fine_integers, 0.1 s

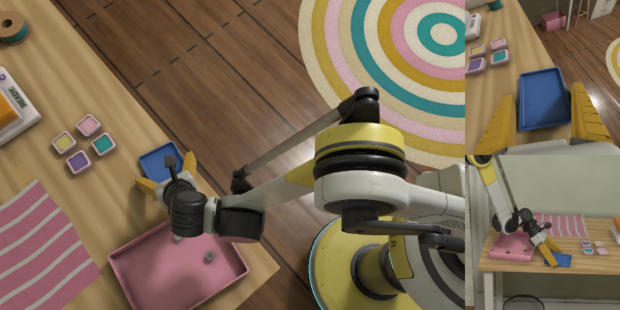R 702 -154 10, 37 -57 -73, -84 -55 0, 111. Camera 504 152 964, 3 -35 -94, -100 -8 0
70244,-15357,954,23222,-12519,9114,11099

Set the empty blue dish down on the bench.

70237,-15255,1154,23227,-12540,9123,11100
